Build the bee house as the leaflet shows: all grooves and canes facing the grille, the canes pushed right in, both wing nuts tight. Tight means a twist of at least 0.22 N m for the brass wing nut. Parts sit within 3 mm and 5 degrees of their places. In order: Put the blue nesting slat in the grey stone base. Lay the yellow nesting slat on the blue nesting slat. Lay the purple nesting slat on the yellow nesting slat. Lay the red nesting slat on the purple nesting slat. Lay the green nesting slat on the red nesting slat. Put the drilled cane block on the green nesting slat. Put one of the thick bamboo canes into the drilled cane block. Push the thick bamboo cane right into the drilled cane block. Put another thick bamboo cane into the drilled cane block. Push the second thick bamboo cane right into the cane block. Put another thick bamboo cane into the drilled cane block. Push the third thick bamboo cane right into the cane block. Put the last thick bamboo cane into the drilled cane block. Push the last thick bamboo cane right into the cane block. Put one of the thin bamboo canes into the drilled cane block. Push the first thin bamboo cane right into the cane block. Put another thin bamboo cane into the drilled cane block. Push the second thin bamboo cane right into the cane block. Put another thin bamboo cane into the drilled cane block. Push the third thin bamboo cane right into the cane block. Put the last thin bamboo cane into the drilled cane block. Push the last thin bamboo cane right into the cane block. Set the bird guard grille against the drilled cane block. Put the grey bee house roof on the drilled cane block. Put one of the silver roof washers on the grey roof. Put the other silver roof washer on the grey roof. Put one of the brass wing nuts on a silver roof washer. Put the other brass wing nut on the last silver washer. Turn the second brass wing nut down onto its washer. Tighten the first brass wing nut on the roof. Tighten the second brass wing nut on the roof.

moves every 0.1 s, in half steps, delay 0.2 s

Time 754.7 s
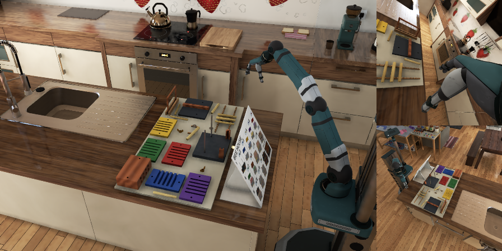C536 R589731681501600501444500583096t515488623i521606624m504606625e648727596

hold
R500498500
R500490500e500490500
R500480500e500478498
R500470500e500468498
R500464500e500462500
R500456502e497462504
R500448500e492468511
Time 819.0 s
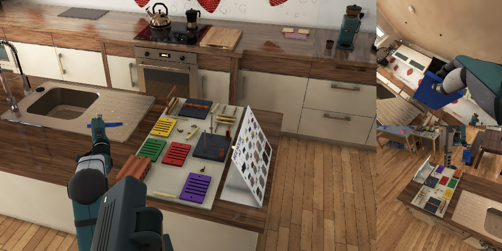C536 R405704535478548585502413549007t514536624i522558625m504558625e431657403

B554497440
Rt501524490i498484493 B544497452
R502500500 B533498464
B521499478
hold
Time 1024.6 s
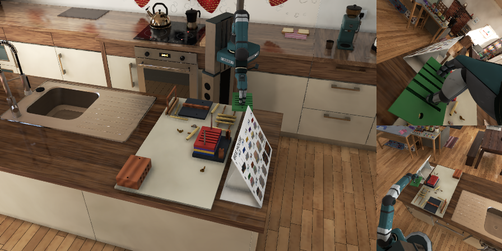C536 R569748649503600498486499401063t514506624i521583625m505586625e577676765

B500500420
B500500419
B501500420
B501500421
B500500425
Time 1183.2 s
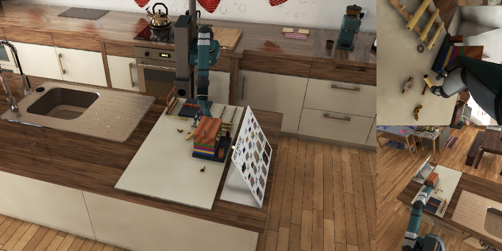C536 R508788648444579473566523429010t515529624i515564626m507543574e521698759

R509520505
R508518503
R502518500
R496516497
R492516497
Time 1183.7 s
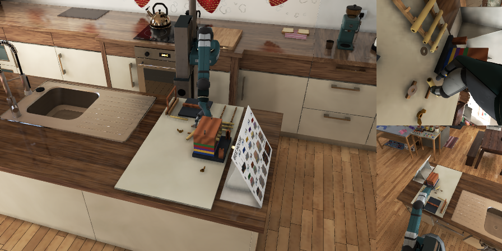C536 R509791648445579473567522429010t515529624i515564626m507543574e522699758

R492512497
R494506497
hold
hold
hold
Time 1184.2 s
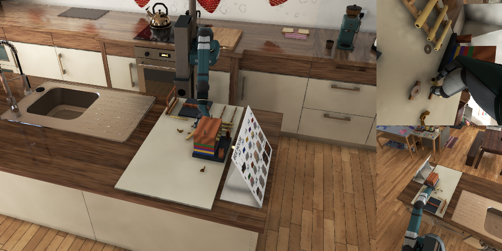C536 R508795648444579473567523429010t515529624i515564626m507543574e521702757

hold
hold
hold
R498500500
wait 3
Rt500505500i501494500
hold
Rt500505500i501493500
Rt500501499i500497499
Rt501505499i501494498m500500499
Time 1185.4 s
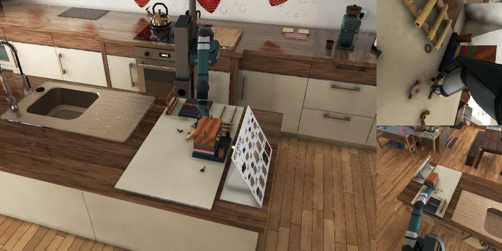C536 R508795648444579473566523429006t515531625i516561626m507543574e521703757

Rt501509497i501491496m500500497
Rt501511497i502490497
Rm500500497
Rt501511497i502490497m500500497
Rm500500497
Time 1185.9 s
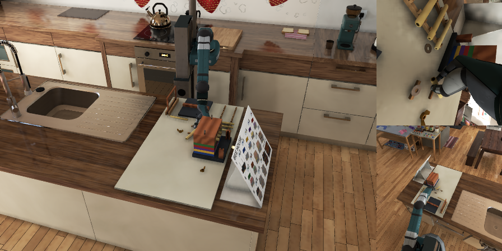C536 R508795648444579473566523429004t515532624i516559625m507543571e521703757

Rm500500497
hold
Ri501489496m500500497
R500494502
R497484504500502500500m500500497
R495472509
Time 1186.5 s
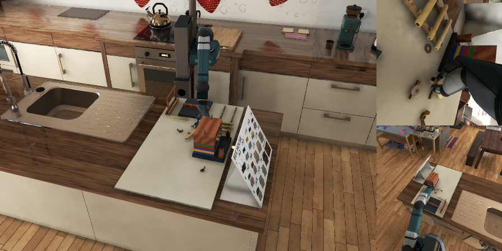C536 R508795648444579473566523429003t515533624i516559625m507543566e521703757

R490458517500502500500
R487458520500502500500m500501499
R490466517500502500500
R492480511
hold
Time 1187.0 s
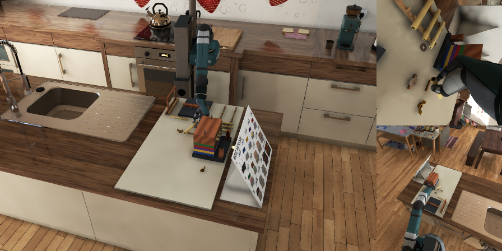C536 R506786651444579474565522428004t515533624i516558625m507544563e521695760

hold
hold
R492498503501506496500
R481496506499514492500
R464494509500524486500
R449494515499534480500
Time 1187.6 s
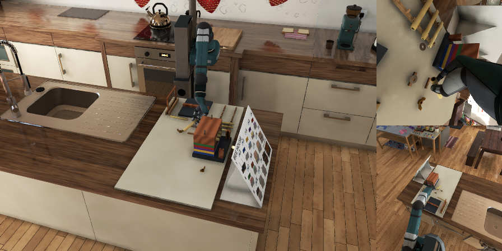C536 R504784652444579475564522426004t515533624i516558625m507544563e520692762

R441494518497540475500
R435492521498544473500
R433492521498546471500
R431494521496548473500
R431494521496546473500
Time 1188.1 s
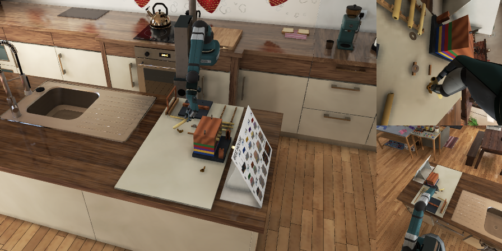C536 R492783657455589490541510409004t515533624i516558625m507544563e514690764

R437492522495542475500
R449496517496534481500
R462502513498524488500
R477510507499514492500
R487518504499508496500
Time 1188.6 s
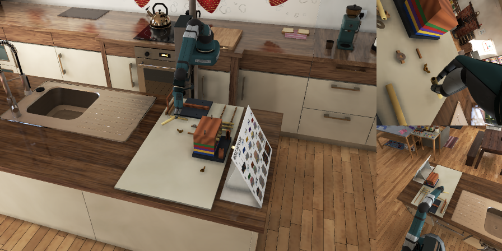C536 R477782662474597500506501400004t515533624i516558625m507544563e506689766

R498522502
R504524503
R508526503500498502500
R510526501
R510524501500498500500
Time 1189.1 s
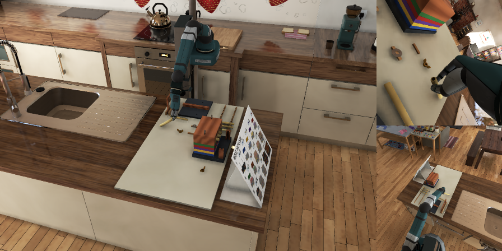C536 R473787664480598501496500400004t515533624i516558625m507544563e504691766

R508524501
R506522501
R504522501
R504520501
R504516501
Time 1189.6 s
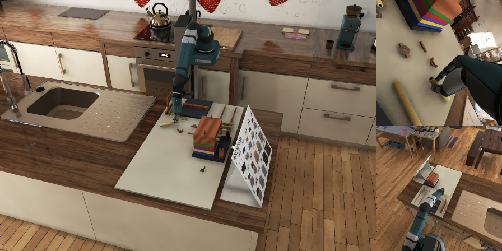C536 R475793664479598501498500400004t515533624i516558625m507544563e505694764

R502508500
hold
Rt500505499i501496499
R500504500m500500502
Rt500504499i501497499
